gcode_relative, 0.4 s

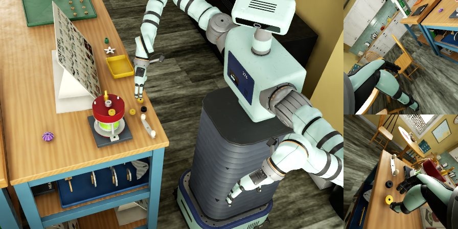R 418 -229 55, 0 0 -100, 58 81 0, 32, tips 13 17 104, 20 62 106, 6 62 106. L 356 448 249, 0 0 -100, -100 0 0, 81, tips 13 10 103, 18 -89 104, 3 -90 105. Base. Camera 841 877 1188, -32 -61 -73, -92 39 8

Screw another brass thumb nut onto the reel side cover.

T1 G91 G1 X-1.0 Y0.0 Z-6.3 A0.0 B0.0 C0.0 S32.6
